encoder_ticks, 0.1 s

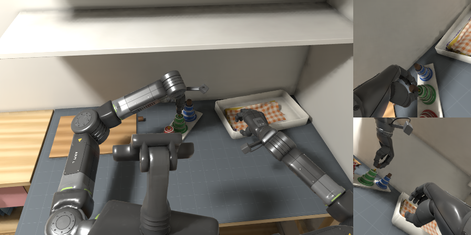R joints 100 67 -71 116 -126 33 -142, 626 -198 107, 54 30 -79, 69 38 61, 30, tips 15 24 124, 21 69 125, 4 69 125, -13 70 122, -28 72 109. L joints 115 16 -72 78 58 -95 62, 666 44 113, 1 0 -100, -99 -12 -1, 11, tips 15 -33 124, 23 -58 125, 5 -59 125, -10 -43 56, -22 -41 51. Torso joints 99. Base. Camera -198 -105 855, 73 14 -67, 19 -98 1
3181,2808,1237,3368,619,2423,435,30,15,24,124,21,69,125,4,69,125,-13,70,122,-28,72,109,3360,2227,1228,2936,2708,965,2759,11,15,-33,124,23,-58,125,5,-59,125,-10,-43,56,-22,-41,51,99,0,0,2048

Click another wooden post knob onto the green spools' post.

3181,2808,1237,3368,619,2423,435,30,15,24,124,21,70,125,4,70,125,-13,70,122,-28,72,109,3358,2224,1227,2930,2708,966,2757,0,17,-58,114,21,-44,119,5,-46,119,-11,-42,56,-21,-41,51,98,0,0,2048
